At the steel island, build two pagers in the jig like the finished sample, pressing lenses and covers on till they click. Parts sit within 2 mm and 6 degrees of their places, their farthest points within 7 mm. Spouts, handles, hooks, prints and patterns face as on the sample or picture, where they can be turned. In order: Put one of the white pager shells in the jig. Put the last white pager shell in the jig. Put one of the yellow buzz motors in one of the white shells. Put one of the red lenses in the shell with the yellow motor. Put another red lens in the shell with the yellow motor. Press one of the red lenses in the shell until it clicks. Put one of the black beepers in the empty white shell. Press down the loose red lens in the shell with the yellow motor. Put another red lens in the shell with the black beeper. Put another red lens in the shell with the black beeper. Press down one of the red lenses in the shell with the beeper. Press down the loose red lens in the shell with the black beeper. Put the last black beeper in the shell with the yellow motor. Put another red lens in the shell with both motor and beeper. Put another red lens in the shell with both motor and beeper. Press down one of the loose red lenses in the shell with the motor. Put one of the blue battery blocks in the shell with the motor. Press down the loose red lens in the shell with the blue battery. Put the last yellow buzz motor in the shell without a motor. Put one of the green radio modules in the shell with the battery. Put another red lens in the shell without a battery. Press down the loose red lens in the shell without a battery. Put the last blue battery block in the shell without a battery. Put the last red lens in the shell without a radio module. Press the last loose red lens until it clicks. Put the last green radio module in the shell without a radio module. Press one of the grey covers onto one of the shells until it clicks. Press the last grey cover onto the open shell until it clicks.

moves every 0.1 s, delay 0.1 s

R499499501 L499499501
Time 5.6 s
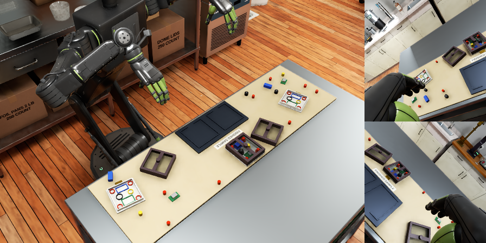C547 R478722494500600501580500440096t515488623i521606624m504606625r487607622l472604602e395703476 L543705579499600499420500559096t515512623i521394624m504394625r487393622l472396602e538692661

B504502497
B513506490
B525512480
B536517470
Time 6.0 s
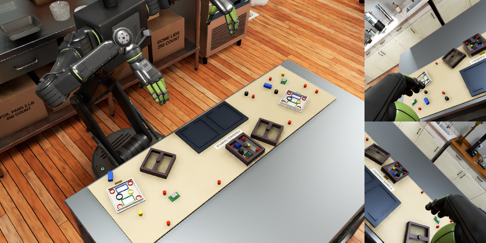C547 R478721493501600500579500438096t515488623i521606624m504606625r487607622l472604602e396703476 L544704577500600499421500561096t515512623i521394624m504394625r487393622l472396602e542692659

B544520464
B548522461
B549523460
B546521462
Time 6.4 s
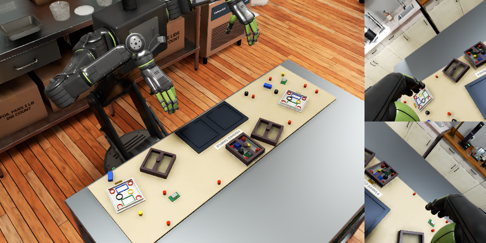C547 R489722482500600501571501430096t515488623i521606624m504606625r487607622l472604602e403703475 L564706558499600500428499569096t515512623i521394624m504394625r487393622l472396602e566692642

B539518468
B530514475
B518509484
B507503494
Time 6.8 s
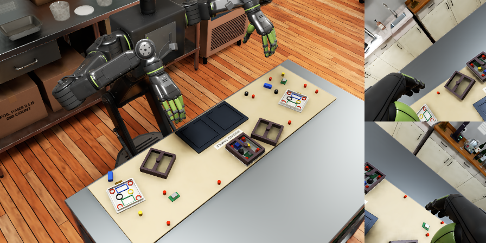C547 R494722472500600501565501424096t515488623i521606624m504606625r487607622l472604602e408703474 L577706541499600500435499576096t515512623i521394624m504394625r487393622l472396602e588692624

hold
hold
hold
hold
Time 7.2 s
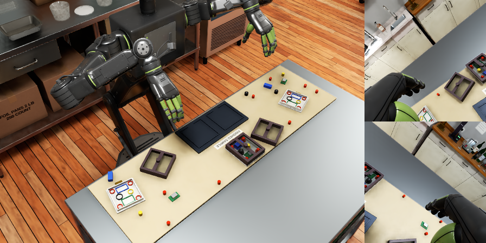C547 R493721473500600500564500423096t515488623i521606624m504606625r487607622l472604602e408703473 L575705541499600499435500576096t515512623i521394624m504394625r487393622l472396602e590692622

hold
hold
hold
hold
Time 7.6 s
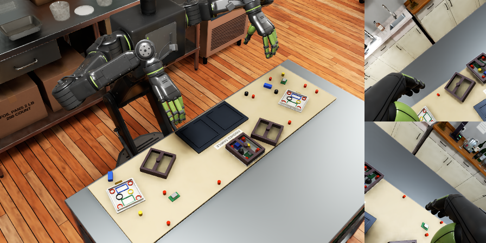C547 R494722472500600501564501424096t515488623i521606624m504606625r487607622l472604602e409703473 L576706540499600500435499576096t515512623i521394624m504394625r487393622l472396602e590692621

hold
hold
Rt500496499i500505498m500502499r500501500
Rt500488495i500514493m500509495r500506497l500502498
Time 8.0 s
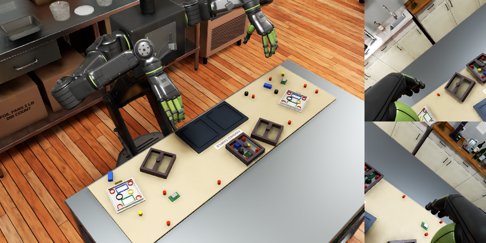C547 R494721472500600501564500423096t515488623i521606624m504606625r487607622l472604602e409703473 L576705541499600500435500576096t515512623i521394624m504394625r487393622l472396602e590692621

Rt499481489i500520487m500517489r500512493l499509494
Rt499481486i500519486m500518487r500520486l499513490
Rt500486488i500513489r500515489l497519483
Rt500493493i500506493m500509492
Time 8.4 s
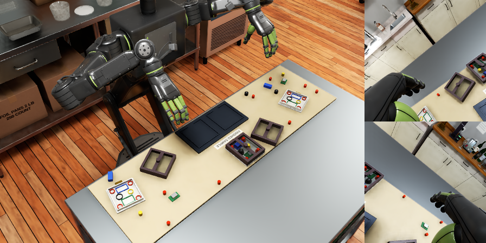C547 R494722472500600501564500424096t514468611i521626612m504624614r487622612l471614595e409703473 L576705541499600500435499576096t515512623i521394624m504394625r487393622l472396602e590692621

Rt498498497r500506495
Rt498499499r500504496l500503496
Rt501500499
Lt500504499i500495498m500498499
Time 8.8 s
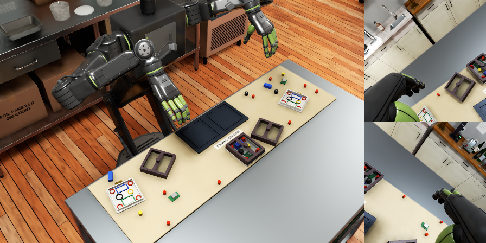C547 R494722472500600501564500423096t513464607i521629607m504630608r487630605l469624584e409703473 L576705541499600500435500576096t515512623i521394624m504394625r487393622l472396602e590692621

Lt498512494i500491495m500491495r500495497l500498498
Lt501519489i500480487m500483489r500487492l499491494
Lt502519487i500480485m500482487r500483489l499487490
Lt500513489r500483487l497481483
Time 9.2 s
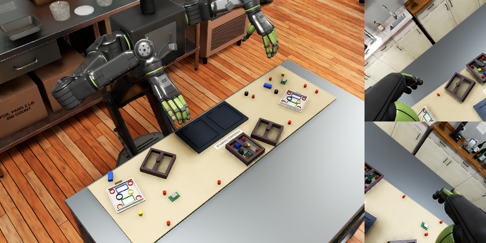C547 R494722472500600501564500423096t515464606i521629607m504630608r487631604l470624585e409703473 L576705541499600500435500576096t514523618i521385620m504385621r487388619l472395601e590692621

Lt502507493i500493492m500491492
Lt499503497m500495496r500493494
Lt498501499i500499499l500497496
R498500499t500504505i500493506m500493506r500493506l502493507 L501500501500501500500t499496504i500507507m500507507r500507506l503507507
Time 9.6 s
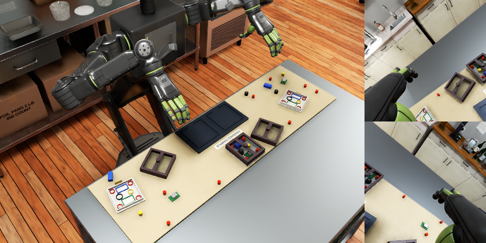C547 R494722472500600501564500423096t515464606i521629607m504630608r487631604l470624585e409703473 L576705541499600500435500576096t516536607i521371607m504370609r487371605l469376585e590692621

R491504491500501500500t500512510i500488510m500488510r500488510l502489511 L507504502500505500500t500488509i500512510m500512510r500512510l503511511
R482510481500503500500r500488510l502488511 L514509503500510500500t501488509i500513510m500512510r500512509l502512511
R476520473500503500500t500510507i500488509m500488509r500488509 L520517504500515500500t500490507i500512509m500512508r500511508
R472528469500503500500t500506504i500495504m500495504r500495504l499498501 L524525504500518500500t500494504i500505504m500506504r500505503l499502502
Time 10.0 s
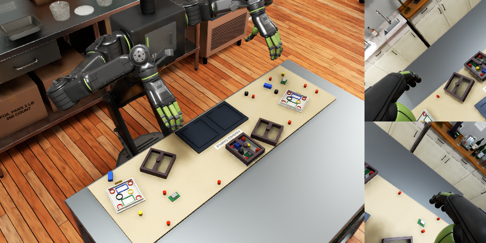C547 R489725466500600501562501422096t515474615i521619616m504619617r487619614l473610598e404705474 L581708541499600500444499583096t515526616i521382617m504382619r487382615l473390598e591695624

R471532468500504500500t500504502i500494503m500495503r500495503l499501499 L526529504500519500500t500496502i500505503m500505503r500505503
R472532468499504499500t500504502m500497502 L526530505500519500500t500496502i500503501m500502501r500502501
R473533469499504500500t500502501i500497501m500499500 L527531505499519500500t500499501i500503501m500502501
R473534469500504500500t500498498i500497501m500497501 L527532504499519500500t500501498i500504501m500502500
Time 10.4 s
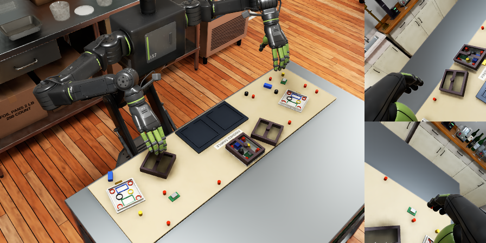C547 R478738453500600501559500419096t515480619i521612620m504614621r487614618l473607601e389711481 L591720543499600501466499594096t515520619i521388621m504388622r487387618l472391599e591704634

R473535470500504500500t500495498i500500501m500499501 L527532504500519500500t500501500i500500499m500500499
R473536470500504500500t500499499i500502499m500500501 L526533504500519500500t500498501i500499500m500499500
R474536470499504499500t500505502i500500499m500499500 L527534505499519499500t502498501m500499500
R475536471499504499500t500505502i501500500m500500499 L527534505499519499500t500498501i500499500
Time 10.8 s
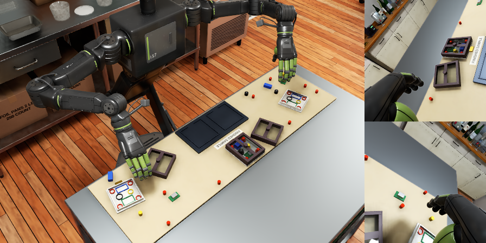C547 R464756438500600501553501415096t515478618i521612621m504612622r487613618l473607601e381713487 L605737544499600500498500600096t515519620i521389621m504388622r487387618l472391599e591711638

R476535473499503500500t500501500i500498501m500499500 L527535505500519500500e502509490
R479533476500503500500t500503501i500497502m500498501 L527536504500520499500
R486526484t500499500i500501499m500501500 L527536503499520499500
R493518493499501500500t500503502i500501500m500501500 L527537504500519499500
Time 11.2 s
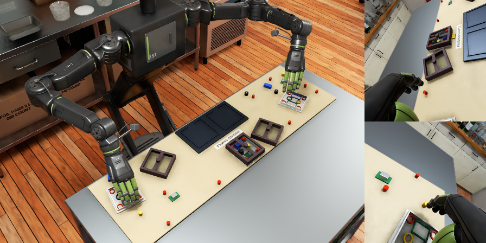C547 R454772426500600501549501413096t515483619i521609622m504610623r487613618l473607601e378714489 L617753546499600500527500596096t515518620i521388621m504388622r487387618l472391599e591716635

R498508498t500498499i500502499 L526537504500518499500
Rt500503501i500498501m500499501 L524535504499516499500
Rt500499500i499500500m500501500l500501499 L516528503500511499500
Ri500501500m500501500 L508518502500506499500
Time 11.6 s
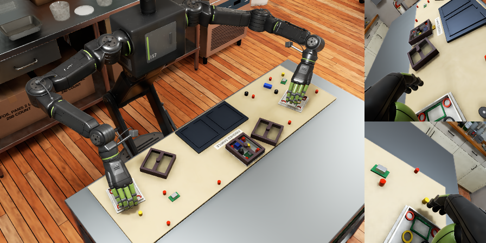C547 R453775425500600500549500413096t515484620i521610621m504611623r487613618l473607601e378715489 L628770548499600500550501587096t515518620i521388621m504388622r487387618l472391599e592723622

Rm500501500 L503508502
hold
L499499501500500500500
hold
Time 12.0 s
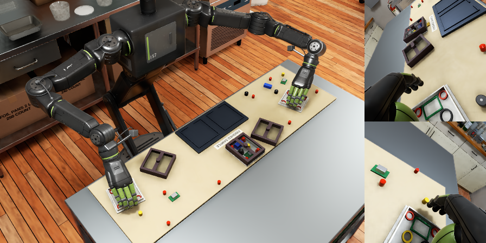C547 R453775425500600500549500413096t515483620i521612621m504613623r487613618l473605602e378715489 L629774548500600500553500585096t515518620i521388621m504388622r487387618l472391599e592724619

hold
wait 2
R499498502 L499498502
L500497502
hold
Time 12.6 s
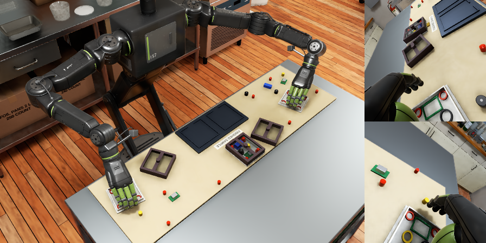C547 R453775425500600500549500413096t515483620i521612621m504613623r487613618l473605602e378715489 L629773548500600500553500585096t515518620i521388621m504388622r487387618l472391599e592724619

hold
Rl499503498
R498500500 L500501502
R497503500 L501504502500500499500
R498510500 L501513502
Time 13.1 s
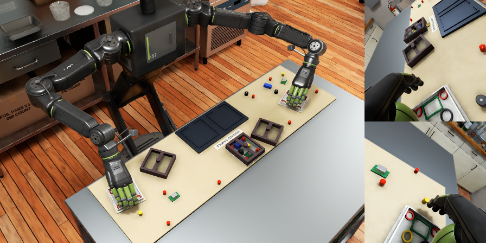C547 R453775425500600500549500413096t515483620i521612621m504613623r487613618l473605602e378715489 L629773548500600500553500585096t515518620i521388621m504388622r487387618l472391599e592724619

R499515500t500503502i500493503m500492502r500494503l499495503 L500520502t500496502i500506503m500506503r500505503l500508505
R500511501t500512504i500487504m500486502r500488503l499490505 L499515501t500487504i500512504m500512503r500511503l501513508
R500505501m500487502r500488503 L499505500t500487504i500512504m500512503r500512503
Ri500492502r500489501l500496502 Lt500491502i500509502m500510501r500510501
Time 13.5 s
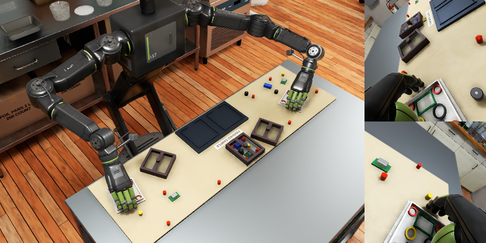C547 R452780425500600500549500413096t515486622i521605624m504605624r487607621l472599605e378716489 L629780549500600500553500585096t515514622i521394623m504393625r488392621l472397603e591727618

Rt501500500m500498501r500492500 Lt500501499i500505501m500501500r500507500
Rt500507502i500492502m500496501r500499500 L500500501t500497500i500506501m500502500
Rt500515503i500489502m500495501r500497500 Lt500495501m500501500r500501500
Rt500519504i499488502m500494501r500497501 Lt500493502r500501500
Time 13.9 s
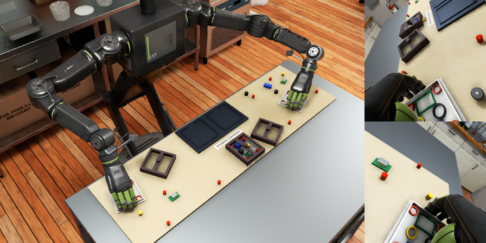C547 R453780425500600500549500413096t515487623i521599625m504600625r487598621l472595607e379716489 L629780548500600500553500585096t515513622i521400625m504398625r488402621l473404606e591727618

Rt500520504i499487501m500491500l500499500 Lt499494502
Rt500522505i500485501m500490500l500496502 Lm500502500r500501500
Lt499493502i500506502
Rm500493500 Lt499486504i500511501m500508500l500505502
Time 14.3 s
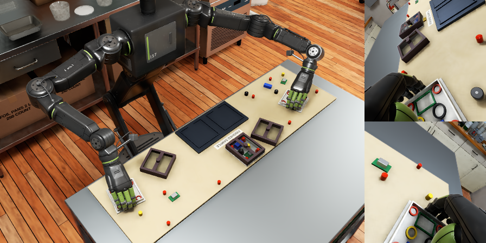C547 R453780425500600500549500413094t515488623i521597625m504598625r487598622l472593608e379716489 L629780549500600500553500585096t515512622i521400625m504398625r488402621l473404606e591727618

Ri500487501r500498500 Lt499488504i500510501
R499500502 Lm500506500r500502501
R501494504 Lt500487504i500509501m500505501r500503501
R505487506 Lt500485504i500510501
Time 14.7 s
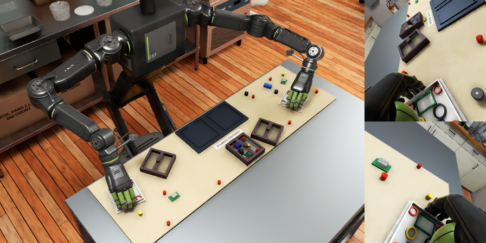C547 R453780425500600500549500413094t515488623i521597625m504598625r487598622l472591609e379716489 L629780549501600500553500585096t515513623i521402625m504401625r488402621l473408608e591727618

R512479513500499499500 Lt500484504r500501500
R520475522500498499500 Lt500482504
R529479531500497500500 Lt500481504i500510501m500505500
R534486537501497500500 Lt500480504i500511501r500502500
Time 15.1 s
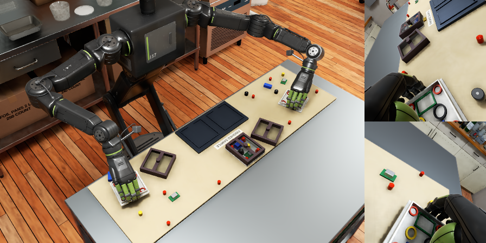C547 R458773430501600500550500414094t515488623i521597625m504598625r487598622l472591609e379715489 L629780548501600500553500585095t515513623i521403625m504402625r488402622l473409608e591727618

R536491538501497500500e515502488 Lt500480504i499513501m500506500
R537493539501497500500e519503486 Lt500479504m500507500
R537495539502497500500e524505484 Lt500477504i499514501r500503500
R537497539502497500500e528506483
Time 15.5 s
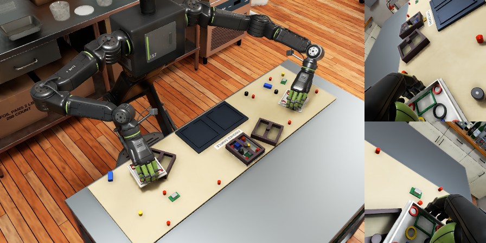C547 R471769444501600502554501416094t515488623i521597625m504598625r487598622l472591609e385716484 L629780549501600500553500585095t516512623i521403625m504402625r488402621l473409608e591727618

R537498539501497500500 Le500497500
R536498540501496500500
R536499539501496500500
R537500539502497499500
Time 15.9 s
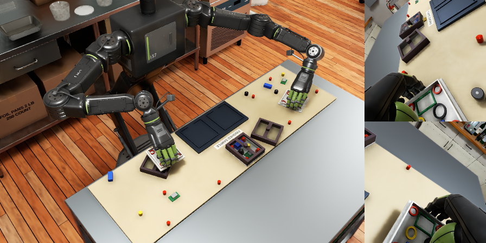C547 R488768462501600504557503418094t515488623i521597625m504598625r487598622l472591609e398719477 L629780548501600500553500585094t516512623i521403625m504402625r487402621l473409608e591726618

R537501539502497500500
R537501539501497500500
R537501539501497500500
R536502539501497500500
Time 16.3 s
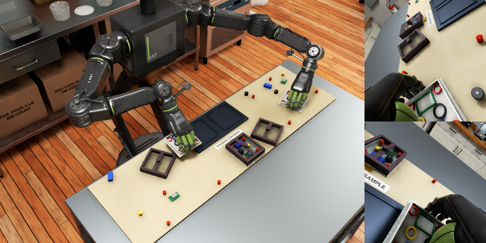C547 R504769479501600506561504421094t515488623i521597625m504598625r487598622l472591609e418723472 L629780548501600500553500585094t516512623i521403625m504402625r487402621l473409608e591726618

R532503535501497499500
R527504529501497499500 Lt499477505r500504501
R517507519
R508509509
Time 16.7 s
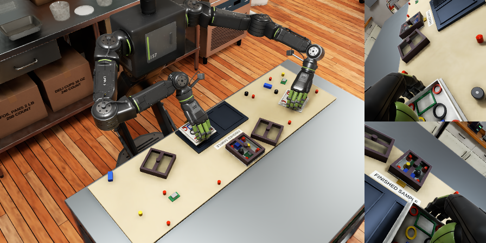C547 R521770496501600507565505424094t515488623i521597625m504598625r487598622l472591609e438726472 L629780548501600500553500585095t516512623i521403625m504402625r487402621l473409608e591726618

R502506503 Lt498477505r500502500
hold
hold
Rt501522504i499487501
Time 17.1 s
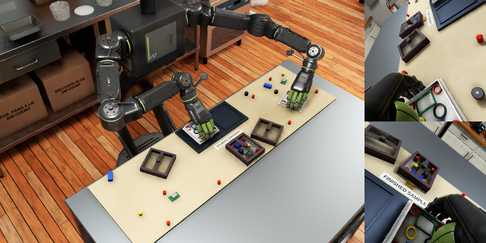C547 R524773499501600508566505425094t515488623i521597625m504598625r487598622l472591609e441728472 L630780549501600500553499585095t515512623i521403625m504402625r487402621l473409608e591726618

hold
hold
R498499500
R498499499
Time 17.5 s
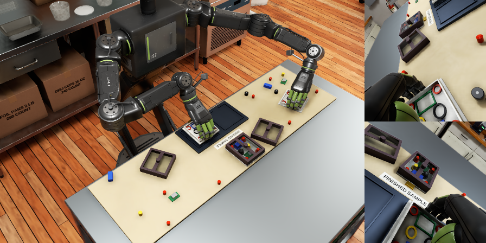C547 R524773499501600508566505425094t516488623i521597625m504598625r487598622l472591609e441728472 L630780549501600500553499585095t515512623i521403625m504402625r487402621l473409608e591726618

hold
hold
hold
R498501502500499501500
R497502503499498502500t499521504i500486501
